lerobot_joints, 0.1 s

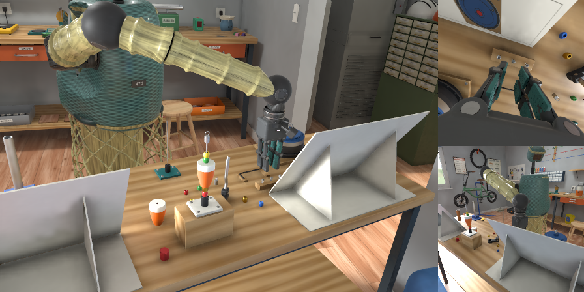R joints 110 6 61 81 115 68 74, 785 157 71, 1 0 -100, -15 -99 0, 25. Torso joints 555. Camera 1502 -578 613, -72 54 -44, 58 81 5
{"j1.pos": 110.0, "j2.pos": 5.7, "j3.pos": 61.1, "j4.pos": 81.2, "j5.pos": 115.3, "j6.pos": 68.2, "j7.pos": 74.2, "grip.pos": 23, "t1.pos": 554.5}

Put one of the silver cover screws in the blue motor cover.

{"j1.pos": 109.6, "j2.pos": 5.6, "j3.pos": 60.9, "j4.pos": 81.1, "j5.pos": 115.1, "j6.pos": 67.9, "j7.pos": 74.2, "grip.pos": 15, "t1.pos": 554.4}
